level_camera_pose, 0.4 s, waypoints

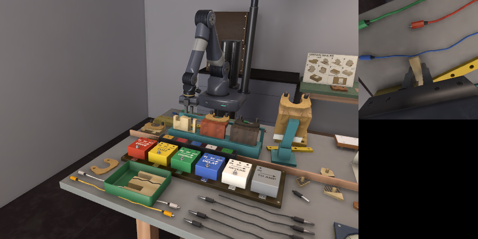R 65 544 1369, 1 100 0, 90 -1 -44, 20. Base. Camera 578, 1 38 92, 100 -1 0
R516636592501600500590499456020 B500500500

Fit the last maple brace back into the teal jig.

R516632591501600500590499456009
